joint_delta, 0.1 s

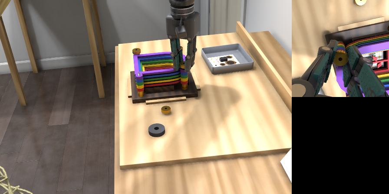R joints 147 27 23 98 -40 -63 167, 758 -268 121, 0 0 -100, -64 77 0, 22. Torso joints 480. Camera 277 -1131 640, 32 78 -54, 90 -42 -8

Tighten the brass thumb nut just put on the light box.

R499499501499500496506491
